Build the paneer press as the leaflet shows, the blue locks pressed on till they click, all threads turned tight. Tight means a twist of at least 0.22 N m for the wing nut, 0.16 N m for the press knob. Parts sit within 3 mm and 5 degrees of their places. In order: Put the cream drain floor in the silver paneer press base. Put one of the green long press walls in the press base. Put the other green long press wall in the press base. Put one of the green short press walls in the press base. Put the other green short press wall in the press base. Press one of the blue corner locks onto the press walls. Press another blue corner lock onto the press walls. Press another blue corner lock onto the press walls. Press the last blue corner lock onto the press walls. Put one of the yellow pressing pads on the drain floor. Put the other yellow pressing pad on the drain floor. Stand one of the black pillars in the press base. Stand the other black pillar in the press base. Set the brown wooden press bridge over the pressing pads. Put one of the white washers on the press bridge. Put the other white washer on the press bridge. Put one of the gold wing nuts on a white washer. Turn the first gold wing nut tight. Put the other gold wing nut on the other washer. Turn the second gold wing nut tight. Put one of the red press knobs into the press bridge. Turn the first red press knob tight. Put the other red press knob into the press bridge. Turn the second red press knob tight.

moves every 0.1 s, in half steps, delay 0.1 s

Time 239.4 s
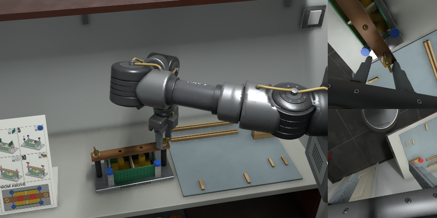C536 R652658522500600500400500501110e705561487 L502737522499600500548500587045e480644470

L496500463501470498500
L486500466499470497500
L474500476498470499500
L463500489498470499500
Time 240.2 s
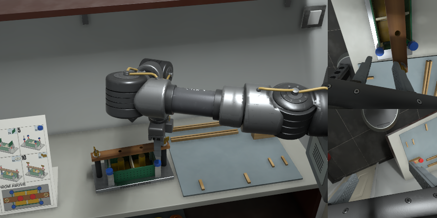C536 R652658521500600500400500501110e705561487 L495737516500600500513500599045e478646463

L502500537499472502500
L514498539501472503500
L531500532502470501500
L541500523502472501500
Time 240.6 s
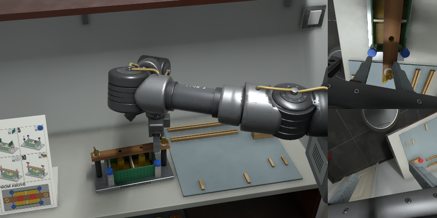C536 R652658521500600500400500501110e705561487 L494737522500600500494500600044e479645468

Re502500501 L533500509500482500500e507492523
L518498504500492500500
L506498500
hold
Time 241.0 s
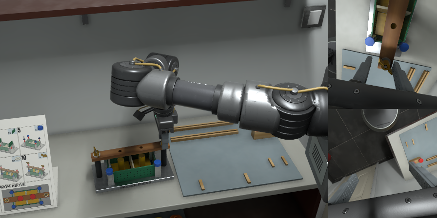C536 R652658522500600500400500501110e705561488 L499737525500600500481500598045e480644473

hold
hold
L521500501500490500500
L540500501500480500500
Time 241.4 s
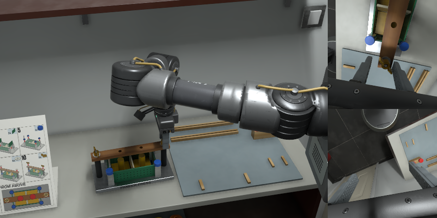C536 R652658522500600500400500501110e705561488 L500737525500600500481500598045e480644473

L548500495500472500500
L537500483500470500500
L525500471500470500500
L514500465501470498500
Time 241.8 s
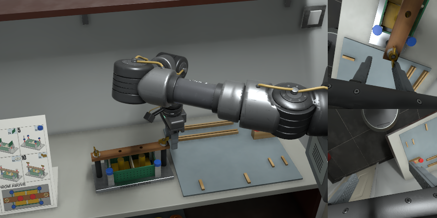C536 R652658522500600500400500501110e705561488 L507737524499600500465500594045e481644475

L497500465499470497500
L479500468498470499500
L467500474500470500500
L463500479500470500500
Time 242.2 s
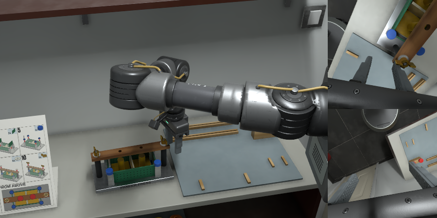C536 R652658521500600500400500501110e705561488 L507737518500600500448500585045e480645470

L464500494500470500500
L470500513500470500500
L478500528500472500500
L483500536499470502500
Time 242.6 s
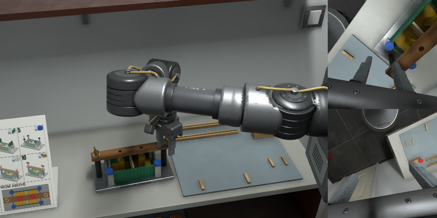C536 R652658521500600500400500501110e705561488 L501737516500600500432500573044e478646465

L498500542499470502500
L515500548500470500500
L530500548500470500500
Re502500501 L535500546502472501500e518490553
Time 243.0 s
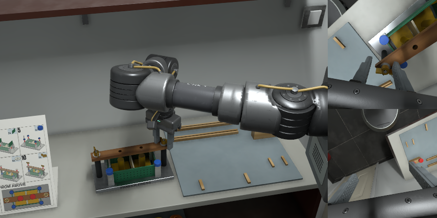C536 R652658521500600500400500501110e705561488 L500738523500600500419500559044e480645472

L540500531502472501500
L540498514500470500500
L539498497500470500500
L532500486500472500500
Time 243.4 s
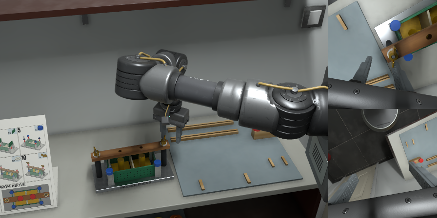C536 R652658522500600500400500501110e705561488 L507738530500600500409500542045e483644480

L520500473500472500500
L509500463501470498500
L496500456501470498500
L489500458500470500500
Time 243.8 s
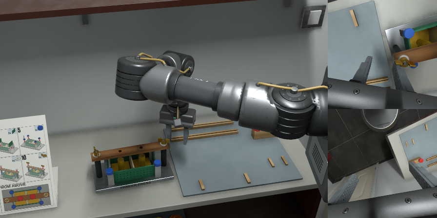C536 R652658522500600500400500501110e705561488 L511738526500600500403500524045e482644478

L477500469498470499500
L470500488500470500500
L463500502500470500500
L464500513500470500500
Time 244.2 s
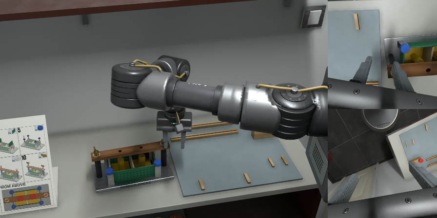C536 R652658521500600500400500501110e705561488 L507738520500600500400500504044e480645472

L469500529500470500500
L479500543500472500500
L489500545500482500500
L496502537
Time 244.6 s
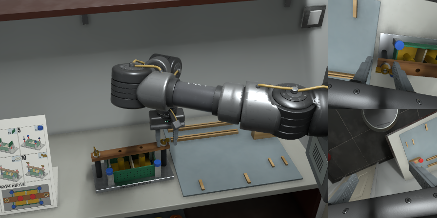C536 R652658521500600500400500501110e705561488 L502738524500600500401500485044e481645473

L494502513
L489500488
L488498479
L494498487
